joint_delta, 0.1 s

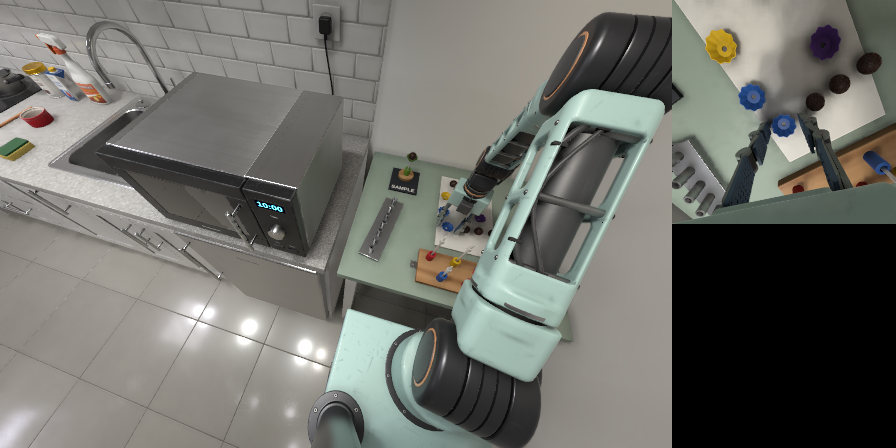R joints 8 46 -4 104 4 30 3, 510 -92 33, 0 -1 -100, -28 -96 1, 50. Torso joints 450. Camera -14 155 722, 51 15 -85, 29 -96 0

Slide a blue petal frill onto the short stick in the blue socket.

R500499500500500501500486
